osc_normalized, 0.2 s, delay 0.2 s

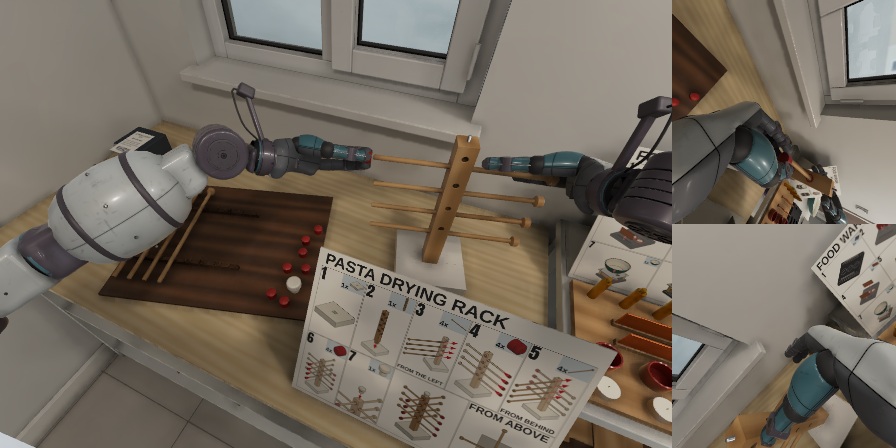R 733 -143 316, 43 82 -38, 68 -57 -46, 119, tips 21 -14 152, 30 130 153, 6 130 155. L 692 124 311, 12 -99 5, -71 -5 70, 13, tips 20 -42 153, 33 -74 155, 9 -75 154. Base. Head 17 48. Camera 190 22 685, 64 19 -74, 29 -96 0

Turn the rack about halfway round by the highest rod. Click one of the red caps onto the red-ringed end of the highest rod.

[0.000, 0.000, 0.000, 0.000, 0.000, 0.000, -1.00, 0.000, 0.000, 0.000, 0.000, 0.000, 0.000, 0.000, 0.000, 0.000, 0.000, 0.003, 0.000, 0.000, 0.000, 0.000, 1.00, 0.000, 0.000, 0.000, 0.000, 0.000, 0.000, 0.000, 0.000, 0.000, 0.000, 0.000, 0.000, 0.000, 0.000]
